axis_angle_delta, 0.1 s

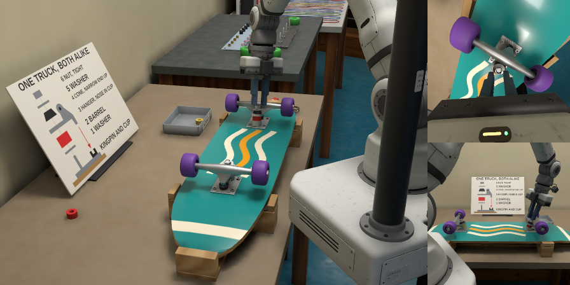R 556 54 966, -19 17 -97, -10 -98 -15, 18. Base. Camera -651 718 1489, 83 -36 -43, -41 -91 -3

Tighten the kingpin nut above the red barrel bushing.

position: 0.0 -0.3 -0.3; rotation: 0.18 -0.15 0.97 22.7
base: 0.0 0.0 0.0
